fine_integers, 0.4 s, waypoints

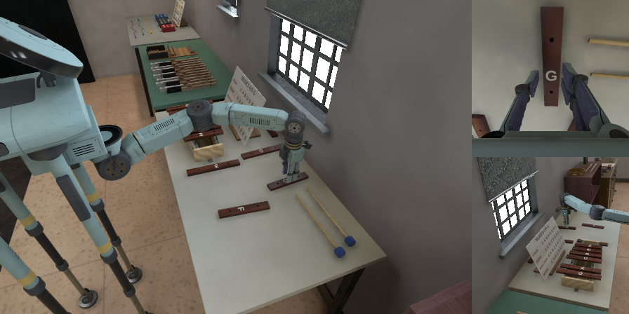R 835 -253 47, -1 0 -100, -11 -99 0, 38. Base. Camera 243 -872 819, 38 68 -63, 87 -50 -1
83540,-25278,4679,-31336,1659,82,3809,0,0,0

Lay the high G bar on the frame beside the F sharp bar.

83852,-25473,4504,-31366,1670,-53,3809,-4,-1,1
